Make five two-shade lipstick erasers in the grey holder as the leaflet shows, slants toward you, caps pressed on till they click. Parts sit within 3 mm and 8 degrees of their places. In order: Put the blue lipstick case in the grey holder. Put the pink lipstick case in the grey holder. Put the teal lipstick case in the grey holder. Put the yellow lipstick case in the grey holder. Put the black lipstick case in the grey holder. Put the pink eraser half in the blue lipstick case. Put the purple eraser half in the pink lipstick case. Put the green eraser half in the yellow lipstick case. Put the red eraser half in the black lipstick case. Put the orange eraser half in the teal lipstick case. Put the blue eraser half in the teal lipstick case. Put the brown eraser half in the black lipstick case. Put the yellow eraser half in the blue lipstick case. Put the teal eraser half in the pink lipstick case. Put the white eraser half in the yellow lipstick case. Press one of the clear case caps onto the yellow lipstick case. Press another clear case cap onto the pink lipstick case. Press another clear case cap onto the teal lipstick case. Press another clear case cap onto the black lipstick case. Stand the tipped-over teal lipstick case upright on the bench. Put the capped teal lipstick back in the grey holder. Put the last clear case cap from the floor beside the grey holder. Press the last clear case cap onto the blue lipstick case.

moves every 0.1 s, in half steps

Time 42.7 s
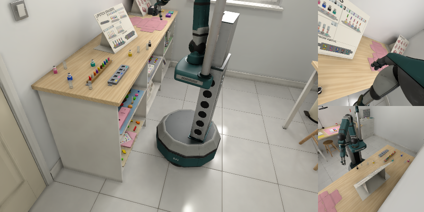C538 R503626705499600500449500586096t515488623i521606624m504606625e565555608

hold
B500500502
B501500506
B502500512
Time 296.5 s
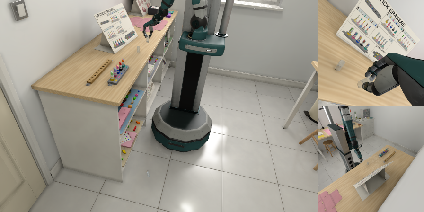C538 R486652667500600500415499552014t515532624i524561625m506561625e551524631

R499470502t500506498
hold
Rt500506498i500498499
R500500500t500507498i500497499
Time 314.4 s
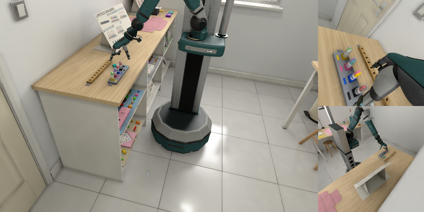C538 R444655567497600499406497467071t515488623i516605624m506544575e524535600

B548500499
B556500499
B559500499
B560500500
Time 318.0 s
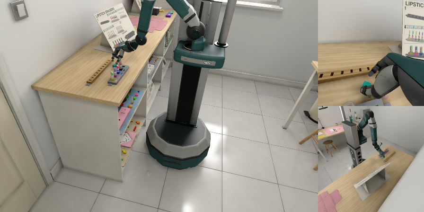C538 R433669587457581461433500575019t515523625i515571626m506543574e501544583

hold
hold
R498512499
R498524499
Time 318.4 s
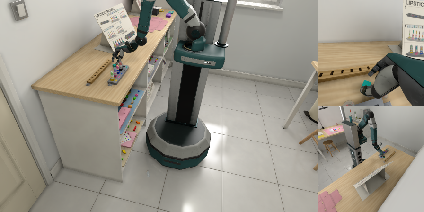C538 R433671587457581461433500574019t515523625i515571626m506543574e500545584

R498524499
R500520500
R502516501
R502516501
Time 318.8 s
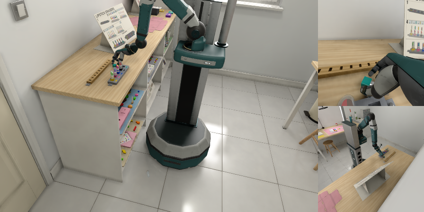C538 R433675587457581461433500574019t515523625i515571626m506543574e497548584

R500512500
R500508500
R500504500
hold
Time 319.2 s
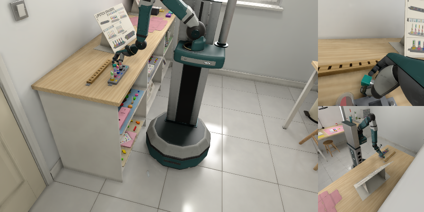C538 R433677587457581461433500574019t515523625i515571626m506543574e495550584

hold
R500500500t500507500i500494500
hold
Rt500507500i500494500
Rt500506500i500494500
Rt500503499i500496499
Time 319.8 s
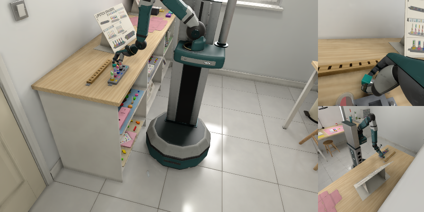C538 R433677587457581461433500574011t515529625i515566626m506543574e495550584

Rt500507498i501492498m500500498
Rt501511496i502488496m500500497
Rt501512496
R500496500t501513496i502487496m500500497
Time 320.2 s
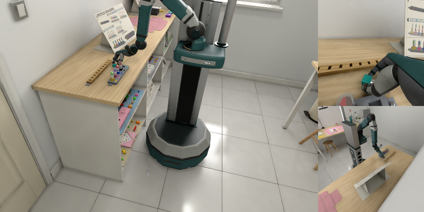C538 R433677587457581461433500574009t515529624i516564625m506544572e495550584

R500488500m500500497
R500480500m500500497
R500474500t501513497m500500497
R500460500
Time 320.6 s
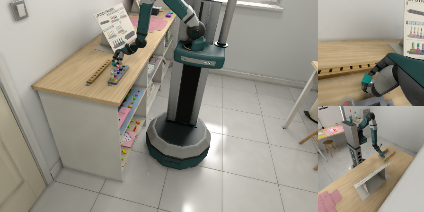C538 R433673587456581461433500574009t515529624i516564625m506544569e498547584

R500440500m500500497
R500432500
R501442498m500500497
R501462498
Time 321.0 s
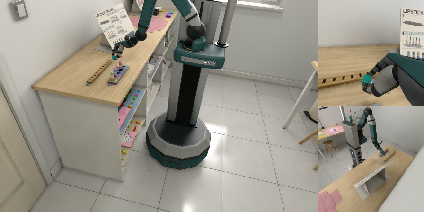C538 R433661587456581461433500575009t515529624i516564625m506544566e508538582

Rm500501497
R500496500
hold
hold
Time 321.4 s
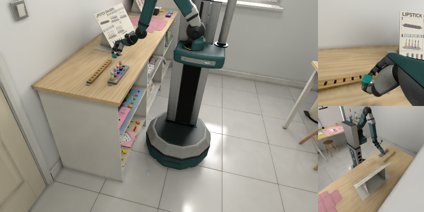C538 R433659587457581461433500574010t515529624i516564625m506545563e510536582

R505498503491506487500
R511496509485514476500
R516492513480518468500
R520494513477522461500
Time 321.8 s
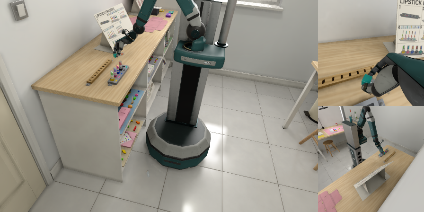C538 R436658588467583455443520580010t515529624i516564625m506545563e514534582

R520492513478524460500
R519492515479524458500
R519494515481524459500
R519494515483526460500
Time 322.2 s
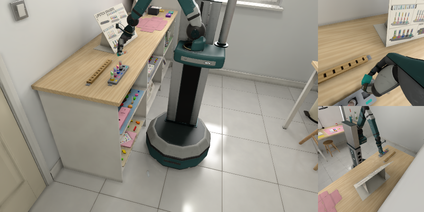C538 R440657590481583448465544583010t515529624i516564625m506545563e517532582

R521496516484526459500
R522496514485526457500
R520498513487526458500
R520500513488526456500
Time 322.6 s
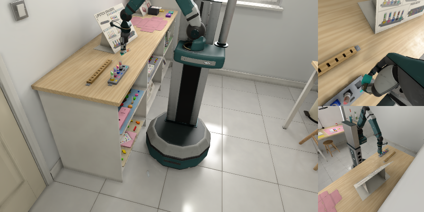C538 R445656593495581441497559581010t515529624i516564625m506545563e514534585

R520504513489526457500
R520508513491526459500
R520510510492526457500
R520514510493526455500
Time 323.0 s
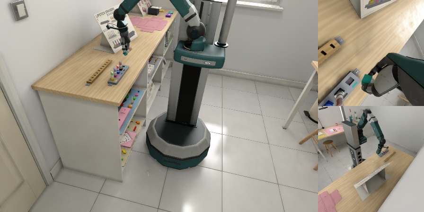C538 R451657596509575435535559573010t515529624i516564625m506545563e506541588

R520516510496526455500
R521518511496526455500
R520518510498524456500
R520518510499522454500
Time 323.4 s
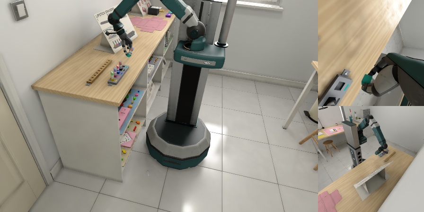C538 R455660598518570431562546564010t515529624i516564625m506545563e496552593

R520518510500522452500
R521520511500520452500
R521520511502518453500
R520520510503516454500
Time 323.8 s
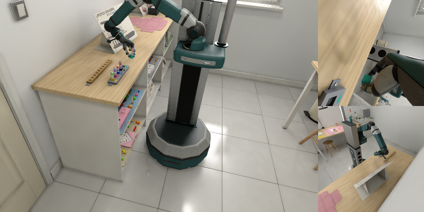C538 R460664600531562428583520553010t515529624i516564625m506545563e487566598

R516524508503512462500
R511530505503508473500
R508534503501504487500
R504532500
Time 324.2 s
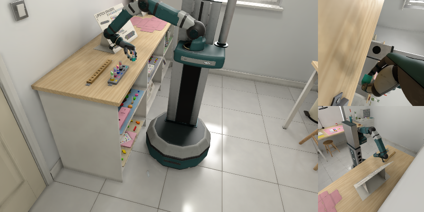C538 R462670601538556427589501547010t515529624i516564625m506545563e483579601

R500530500
R500528500
R500518500
R500506500500500500500t502513497
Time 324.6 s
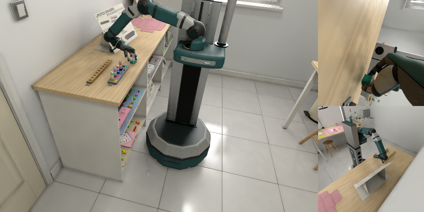C538 R462675601538556427588501547010t515529624i516564625m506545563e481583601

R500500500
hold
R500500500
R500504500
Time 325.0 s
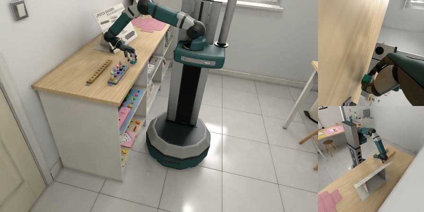C538 R462675601538556427588501547010t516529625i516564625m506545563e481583601

R500506500503500499500
R500508500
R500506500
R500506500
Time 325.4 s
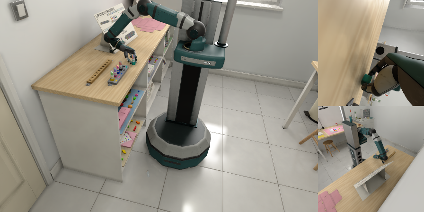C538 R462676601538557427589500546010t516529625i516564625m506545563e481584601

R500506500
hold
hold
hold
Rt501507498i500494498
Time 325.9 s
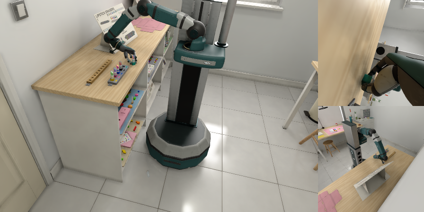C538 R462677601538557427589500546010t516529625i516564625m506545563e481585601

R500500500500500500500t501500500i500499500
Rt500498500i500502500
Rt500496500i501504500
Rt500492500i500508500m500500502
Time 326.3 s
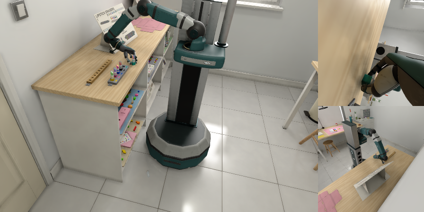C538 R462677601538557427589500546014t516526625i516567626m506545563e481585601

Rm500499507
Rt500496500i500504500m500498508
Rm500499507
R498496506500502500500i500499500m500500505
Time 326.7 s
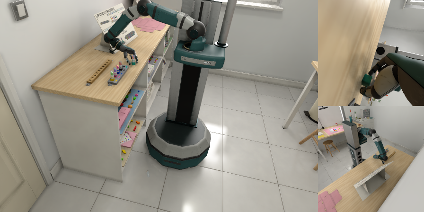C538 R462677601538557427589500546022t516521625i516573626m506543570e481585601

R494488517500504500500
R488480526500506500500m500500502
R486476529500506500500
R488472526497504508500m500500501
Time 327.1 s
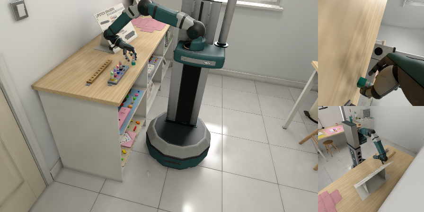C538 R460673607535557426590501543021t516521625i516572626m506543573e482585604

R491464521494498517500
R496456514487490532500
R498446506482480546500
R500442500484474554500
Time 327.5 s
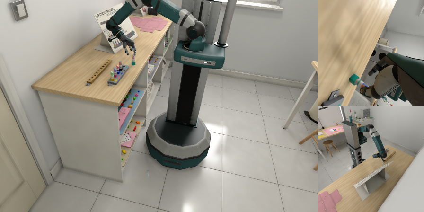C538 R458663609527558423582529550021t516521625i516572626m506543574e487572605

R501442498486470555500
R502452497487466553500t500504499i500496499
R503468492491462551500t500508498i500492498m500500498
R502482489495460549500t500503499i500497499m500501500
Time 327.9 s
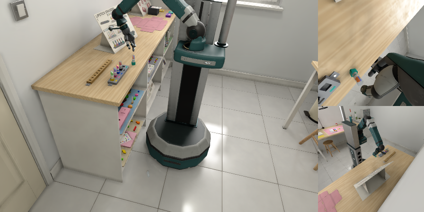C538 R459655608524561424549560564014t516526624i516567624m506543573e499551600

R503492488497458548500t500505499i500496499m500500499
R503496488498456547500t499497501i499504501m500500501
R504498486502454544500m500500501
R504498486505452544500
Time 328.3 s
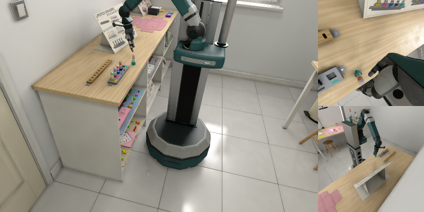C538 R460654606526569433503569572017t515524624i515570625m506543574e509540595

R504496486509452541500
R504496486510452540500t500499500
R507498485513450539500
R507498485517450537500
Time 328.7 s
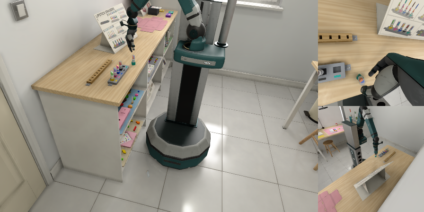C538 R461654604526582449458557570018t515523624i515571625m506544574e519532589

R507496485519452536500
R505496484522452536500
R506498483525452535500
R508502484529452533500
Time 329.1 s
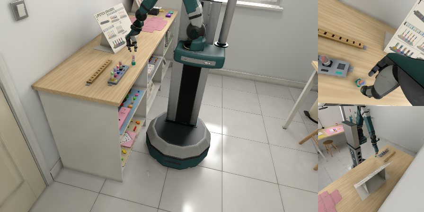C538 R462654601517595473423530556019t515523624i515571625m506544574e528527584

R507506485530452531500
R506512487531458530500
R505516489530464527500
R503514492521474519500
